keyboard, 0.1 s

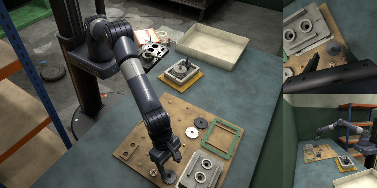R 109 735 319, 27 93 -26, -71 1 -71, 69. Base. Camera 811, 0 73 68, 100 0 0

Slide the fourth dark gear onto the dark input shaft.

> a1 f4 s4
